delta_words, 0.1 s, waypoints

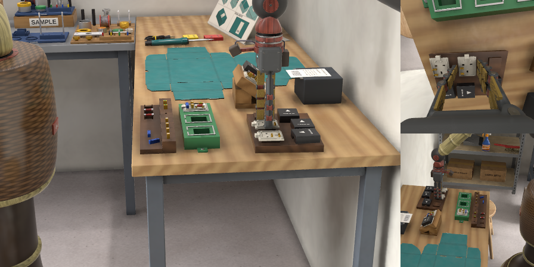R 158 549 1535, 0 100 0, -3 0 100, 54. Base. Camera 603, 0 36 93, 100 1 0

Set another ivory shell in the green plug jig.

R right 0 close 16 B500500500
